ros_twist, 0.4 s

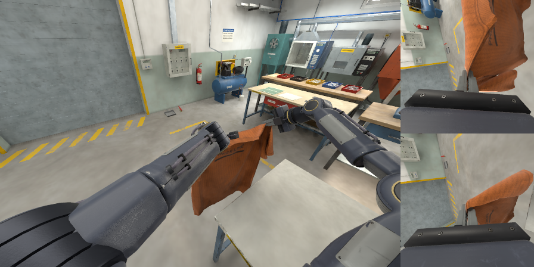R 652 -330 1255, 65 41 -64, -54 -35 -77, 3. L 512 -14 1255, 76 9 -64, -63 -8 -77, 3. Base. Head 0 35. Camera 61 -2 1611, 82 0 -58, 0 -100 0

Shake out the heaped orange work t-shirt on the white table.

right_twist: {linear: {x: 0.042, y: -0.064, z: -0.160}, angular: {x: -0.10, y: 0.12, z: 0.13}}
right_gripper: {position: 0.000}
left_twist: {linear: {x: -0.012, y: -0.076, z: -0.160}, angular: {x: -0.05, y: 0.18, z: 0.14}}
left_gripper: {position: 0.000}
cmd_vel: {linear: {x: 0.000, y: 0.000}, angular: {z: 0.000}}
head: {pan: 0.00, tilt: 0.00}
